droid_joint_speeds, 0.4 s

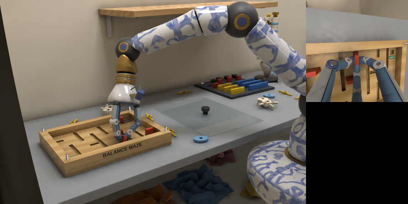R joints -53 39 -4 72 28 69 -19, 339 505 46, -28 30 -91, 52 85 11, 6, tips 0 -13 146, 10 5 146, -8 4 146. Torso joints 375. Base. Camera -445 884 433, 80 -50 -32, -54 -84 -3

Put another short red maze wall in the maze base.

[0.03, 0.00, 0.00, 0.03, 0.00, -0.02, -0.04, 1.00, 0.000, 0.000, 0.000, 0.000, 0.000, 0.000, 0.000, 0.000, 0.000, 0.000, 0.000, 0.000, 0.000]
